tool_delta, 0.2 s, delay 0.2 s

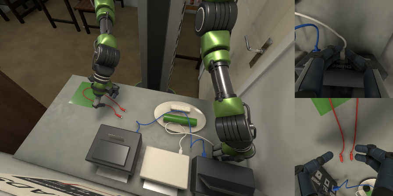R -188 571 361, 0 100 0, 55 0 84, 46, tips 0 -32 130, 12 31 131, -12 31 131. L 293 591 109, -5 100 -7, 96 3 -26, 6, tips 0 10 145, 12 -11 147, -12 -14 147. Base. Camera 635, 0 83 55, 100 0 0

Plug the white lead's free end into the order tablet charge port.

R500499500500500500500t500500500i500500500m500500500 L490502499501500505494t500483492i500514494m500515494 B500500500
